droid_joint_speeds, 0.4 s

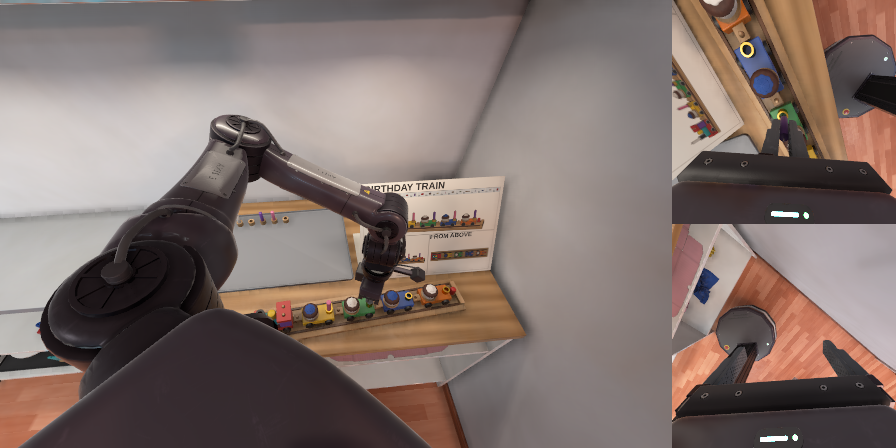R joints 27 121 -29 144 -68 17 132, 264 -362 272, 0 0 -100, 0 -100 0, 110. L joints 84 48 -108 110 -70 -12 82, 401 194 97, 0 0 -100, -93 -37 0, 11. Torso joints 771. Base. Head 42 48. Camera 112 52 720, 49 45 -74, 67 -74 0

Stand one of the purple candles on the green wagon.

[0.00, 0.00, 0.00, 0.00, 0.00, 0.00, 0.00, 0.00, -0.01, 0.00, 0.00, -0.01, 0.01, 0.00, -0.01, 0.93, 0.000, 0.000, 0.000, 0.000, 0.00, 0.00]
